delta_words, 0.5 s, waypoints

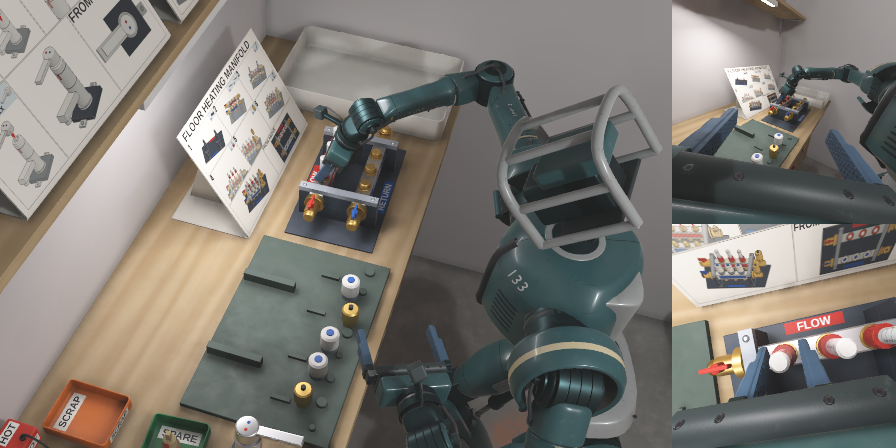R 27 1338 1389, -41 90 12, 27 0 96, 36. L 147 1129 786, -19 7 98, 98 12 18, 110. Base. Camera 2241, 3 74 67, 100 -4 0

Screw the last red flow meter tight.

R right 1 up 4 near 1 tipnear 7 tipright 25 L right 0
